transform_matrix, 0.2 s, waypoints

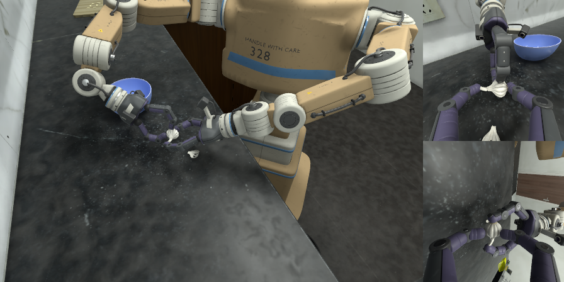R 481 -204 898, -14 80 -58, -29 53 80, 23, tips 0 -21 129, 0 18 130. L 490 -196 895, 22 -90 -37, -98 -20 -10, 45, tips 0 31 146, 0 -31 146. Camera 900 97 1401, -63 -27 -73, -38 92 -2
right matrix: -0.946 -0.292 -0.143 0.481 -0.284 0.529 0.800 -0.204 -0.158 0.797 -0.583 0.898; gripper: 0.023; thumb: 0.000 -0.021 0.129; index: 0.000 0.018 0.130
left matrix: -0.018 -0.975 0.220 0.490 -0.386 -0.196 -0.901 -0.196 0.922 -0.101 -0.373 0.895; gripper: 0.045; thumb: 0.000 0.031 0.146; index: 0.000 -0.031 0.146

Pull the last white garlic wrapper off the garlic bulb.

right matrix: -0.944 -0.299 -0.142 0.482 -0.286 0.521 0.804 -0.207 -0.166 0.800 -0.577 0.900; gripper: 0.018; thumb: 0.000 -0.019 0.129; index: 0.000 0.015 0.129
left matrix: -0.017 -0.977 0.212 0.491 -0.378 -0.190 -0.906 -0.196 0.926 -0.095 -0.366 0.896; gripper: 0.030; thumb: 0.000 0.023 0.144; index: 0.000 -0.019 0.144
